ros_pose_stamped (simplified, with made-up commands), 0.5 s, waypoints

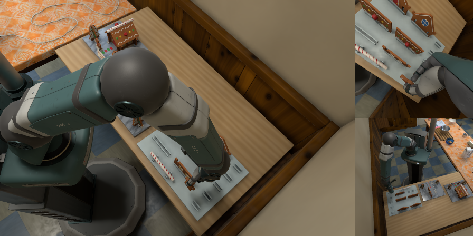R 466 -83 169, -49 -33 -81, 68 43 -59, 0, tips 19 35 124, 19 50 107, 6 44 68. Base. Camera 340 -249 998, 10 45 -89, 100 -5 8
pose: {position: {x: 0.4655, y: -0.0830, z: 0.1693}, orientation: {x: -0.458, y: -0.833, z: 0.275, w: 0.142}}
gripper: {position: 0.0000}
thumb: {thumb_x: 0.0193, thumb_y: 0.0353, thumb_z: 0.1237}
index: {index_x: 0.0194, index_y: 0.0501, index_z: 0.1070}
middle: {middle_x: 0.0064, middle_y: 0.0438, middle_z: 0.0681}
base: {forward: 0.0000, left: 0.0000, turn_left: 0.000}

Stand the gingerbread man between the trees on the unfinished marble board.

pose: {position: {x: 0.3452, y: 0.0872, z: 0.1757}, orientation: {x: -0.491, y: -0.820, z: 0.254, w: 0.147}}
thumb: {thumb_x: 0.0198, thumb_y: 0.0381, thumb_z: 0.1231}
index: {index_x: 0.0194, index_y: 0.0497, index_z: 0.1067}
middle: {middle_x: 0.0062, middle_y: 0.0438, middle_z: 0.0687}
